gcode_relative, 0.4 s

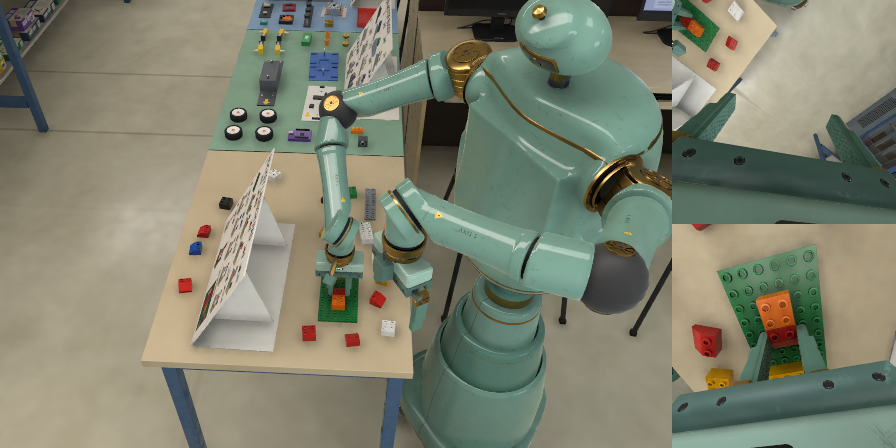R 400 -167 26, 0 -1 -100, 87 -49 0, 31. L 451 149 375, 0 0 -100, 0 100 0, 110. Base. Camera 851 700 1213, -32 -64 -70, -89 45 0

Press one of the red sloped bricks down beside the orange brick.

T1 G91 G1 X0.1 Y-2.6 Z-0.5 A0.0 B0.0 C0.0 S19.5
